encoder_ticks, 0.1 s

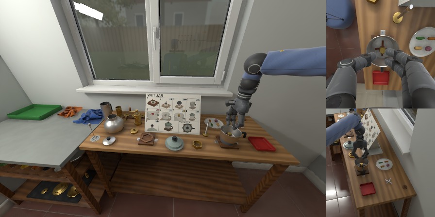R joints -24 117 28 116 -80 23 148, 593 -536 161, -1 1 -100, 95 -30 -1, 21, tips 0 -23 176, 15 21 178, -15 21 177. Torso joints 525. Base. Camera 142 -24 577, 86 -15 -49, -17 -98 -1
1774,3379,2364,3372,1142,2305,3728,21,0,-23,176,15,21,178,-15,21,177,525,0,0,2048

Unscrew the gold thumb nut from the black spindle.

1780,3392,2325,3377,1173,2294,3749,25,0,-24,177,15,23,178,-15,23,178,525,0,0,2048
